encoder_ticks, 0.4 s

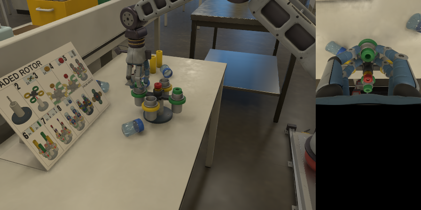R joints 14 47 70 0 64 76, 955 -173 134, -2 0 -100, 0 -100 0, 34, tips 18 -25 147, 18 25 147, -18 24 147, -18 -24 147. Torso joints 385. Base. Camera 598 687 601, 26 -81 -52, -95 -31 0
2213,2586,2846,2043,2773,2910,34,18,-25,147,18,25,147,-18,24,147,-18,-24,147,385,0,0,2048

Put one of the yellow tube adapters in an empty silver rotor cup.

2212,2579,2835,2043,2791,2911,32,18,-24,147,18,24,147,-18,24,147,-18,-25,147,385,0,0,2048
